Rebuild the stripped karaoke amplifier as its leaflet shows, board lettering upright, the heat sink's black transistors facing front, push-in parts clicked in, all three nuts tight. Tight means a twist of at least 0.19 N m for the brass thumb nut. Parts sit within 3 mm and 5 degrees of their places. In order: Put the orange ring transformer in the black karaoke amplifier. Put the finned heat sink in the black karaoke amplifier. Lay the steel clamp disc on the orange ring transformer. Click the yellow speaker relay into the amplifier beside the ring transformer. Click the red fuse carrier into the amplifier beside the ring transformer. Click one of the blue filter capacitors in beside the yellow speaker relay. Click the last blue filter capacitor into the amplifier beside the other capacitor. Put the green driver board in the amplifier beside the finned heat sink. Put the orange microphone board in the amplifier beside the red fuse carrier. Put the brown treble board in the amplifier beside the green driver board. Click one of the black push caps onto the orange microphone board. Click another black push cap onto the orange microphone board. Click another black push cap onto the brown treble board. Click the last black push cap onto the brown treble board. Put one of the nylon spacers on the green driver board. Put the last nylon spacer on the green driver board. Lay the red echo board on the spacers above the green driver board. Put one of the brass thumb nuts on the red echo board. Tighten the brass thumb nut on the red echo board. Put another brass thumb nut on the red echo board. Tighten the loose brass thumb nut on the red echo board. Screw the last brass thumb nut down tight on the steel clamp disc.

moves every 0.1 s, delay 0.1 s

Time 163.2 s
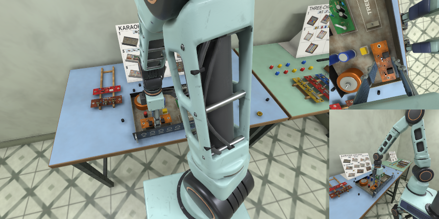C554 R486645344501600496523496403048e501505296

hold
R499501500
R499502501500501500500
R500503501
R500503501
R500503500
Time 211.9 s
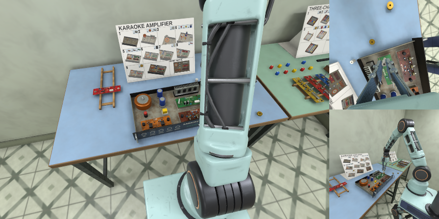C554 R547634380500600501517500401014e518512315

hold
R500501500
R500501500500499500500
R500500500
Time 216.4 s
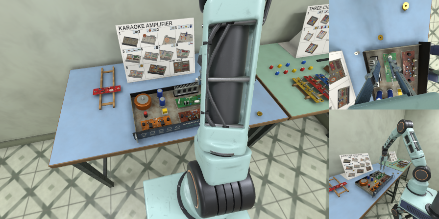C554 R544631388500600500538500408032e519514319

R501506544501483500500
R502509543501483500500
R501514541500483500500
R501520533501484500500
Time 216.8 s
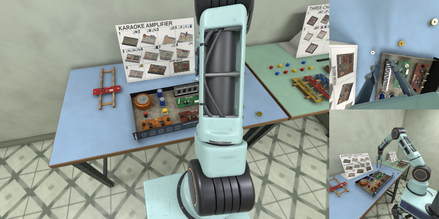C554 R544634407500600500562499421032e522525332

R501523524501486500500
R501521513501490500500
R500516505501494500500
R500507500
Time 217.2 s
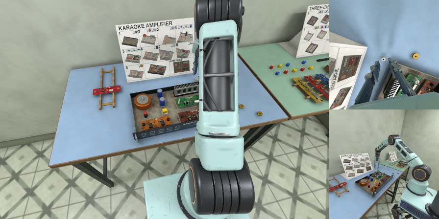C554 R545643417501600499577499436032e525537341

R500502499501499500500
hold
hold
R500508500
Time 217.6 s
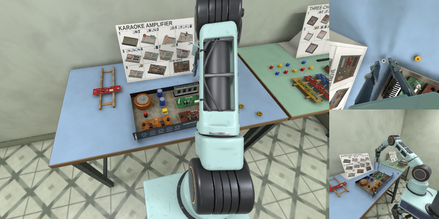C554 R545645418501600500578499438032e525537341

R500516501500500501500
R500517501
R500511500
R500507499
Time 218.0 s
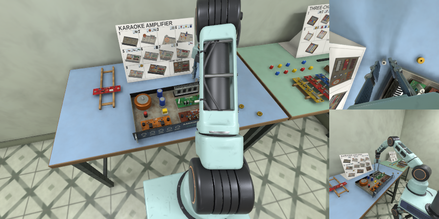C554 R545650418500600500578500438031e525540342

R500505500
hold
hold
R500499500500500500468
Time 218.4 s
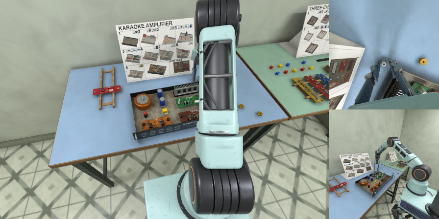C554 R545652418500600500578500438031e526541343

R500500500
hold
hold
hold
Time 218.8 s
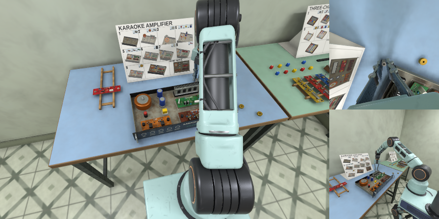C554 R545652418500600500578500438014e526541343

hold
R500498500
R500488499500502500500
R498477498500504499500
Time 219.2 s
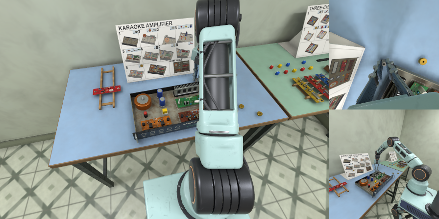C554 R545651418500600500578500438014e526541343

R491467493500508499500
R483464487500511500500
R476470480500513500500
R470480473499513500500
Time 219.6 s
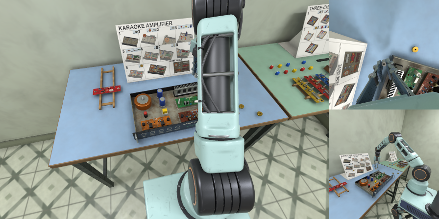C554 R539637414500600501569501428014e522532337

R470489467499513500500
R473493462499514500500
R478495460499514500500
R480497458499513500500
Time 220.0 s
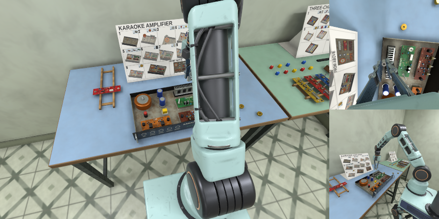C554 R527633399500600501552501415014e514520325

R481498457499513500500
R482499458499513501500
R484501462499512500500
R486504468499510500500
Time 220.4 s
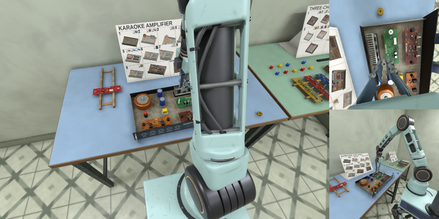C554 R519632381500600501534501406014e510511312

R491506478499506500500
R496506489499503500500
R498504496
R499502499
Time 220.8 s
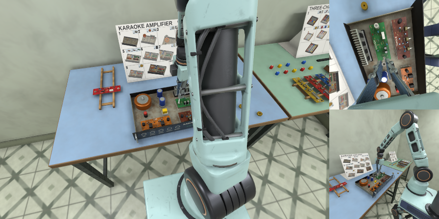C554 R515634372500600500526500403014e508508306

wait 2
R500501501
R500502501
R500503500501500501500
R500503500
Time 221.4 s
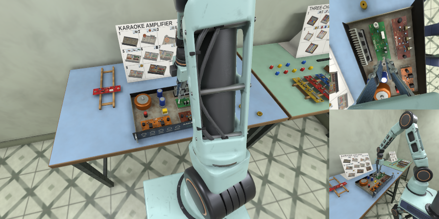C554 R515635372500600500526500404014e508508307

R501503500
R500504500
R500504500
R500506500
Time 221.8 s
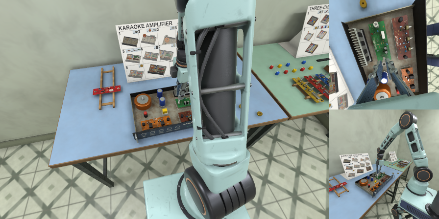C554 R515636372499600501526501404014e508508307

R500506500
R500506500
R500505500
R500505500
